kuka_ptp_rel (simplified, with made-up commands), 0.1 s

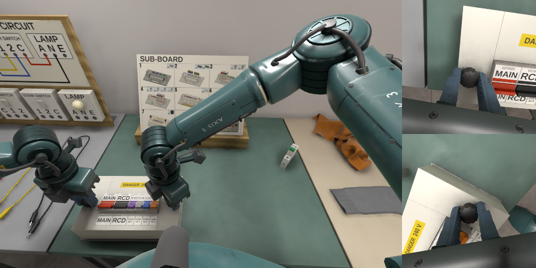R joints 103 2 -119 103 -82 60 151, 349 37 86, 0 -1 -100, -82 -57 0, 25. L joints 64 63 -77 120 -105 87 -137, 376 257 87, -1 -1 -100, -24 -97 1, 25. Torso joints 456. Base. Head -7 43. Camera 111 -11 539, 73 -9 -68, -13 -99 0

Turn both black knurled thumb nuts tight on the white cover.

R: PTP_REL {A1 0.06, A2 0.01, A3 -0.06, A4 0.05, A5 0.06, A6 -0.08, A7 2.56}
R: GRIP(40.0)
L: PTP_REL {A1 -0.17, A2 0.52, A3 0.12, A4 0.23, A5 0.07, A6 -0.77, A7 -2.81}
L: GRIP(40.2)
